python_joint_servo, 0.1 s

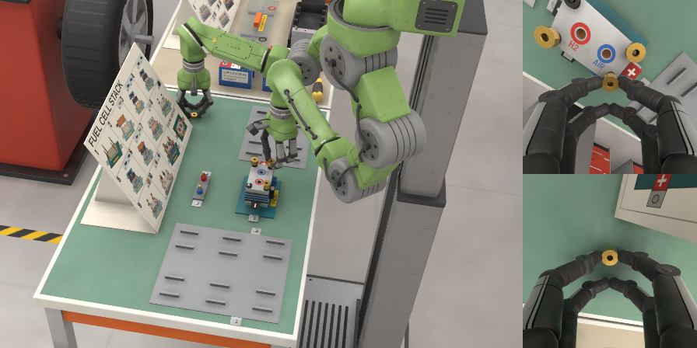R joints 6 5 22 73 137 125 115, 510 -242 13, 0 1 -100, 97 26 1, 14, tips 18 -15 147, 18 16 147, -18 5 143, -18 -7 143. L joints -51 -50 62 97 126 140 -57, 234 10 93, 0 0 -100, 59 -81 0, 14, tips 19 15 147, 18 -15 146, -18 -6 143, -18 6 143. Torso joints 823. Base. Camera 117 1385 1296, 8 -73 -67, -99 -16 5
right.servo_j([0.107, 0.086, 0.390, 1.277, 2.387, 2.175, 2.011])
right.gripper.move(0.014)
right.move_thumb(0.018, -0.015, 0.147)
right.move_index(0.018, 0.016, 0.147)
right.move_middle(-0.018, 0.005, 0.143)
right.move_ring(-0.018, -0.007, 0.143)
left.servo_j([-0.885, -0.869, 1.074, 1.695, 2.204, 2.440, -0.996])
left.gripper.move(0.014)
left.move_thumb(0.019, 0.015, 0.147)
left.move_index(0.018, -0.015, 0.146)
left.move_middle(-0.018, -0.006, 0.143)
left.move_ring(-0.018, 0.006, 0.143)
torso.move(0.823)
base.move(0.000, 0.000, 0.000)

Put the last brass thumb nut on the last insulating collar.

right.servo_j([0.107, 0.086, 0.389, 1.277, 2.387, 2.174, 2.012])
right.gripper.move(0.000)
right.move_thumb(0.018, -0.003, 0.142)
right.move_index(0.018, -0.001, 0.140)
right.move_middle(-0.018, -0.001, 0.140)
right.move_ring(-0.018, -0.002, 0.141)
left.servo_j([-0.876, -0.962, 1.158, 1.664, 2.256, 2.369, -1.477])
left.gripper.move(0.000)
left.move_thumb(0.018, 0.001, 0.140)
left.move_index(0.018, 0.004, 0.138)
left.move_middle(-0.018, 0.002, 0.139)
left.move_ring(-0.018, -0.002, 0.139)
